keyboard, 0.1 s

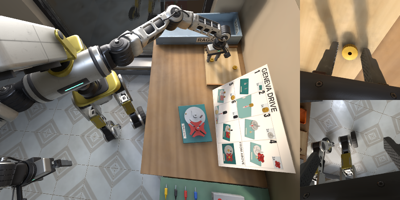R -435 590 -34, 0 100 0, -91 0 -42, 110. L 323 800 606, 0 100 0, -99 0 -13, 40. Base. Camera 824, -9 92 39, 99 10 0

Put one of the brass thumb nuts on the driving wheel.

L> x40
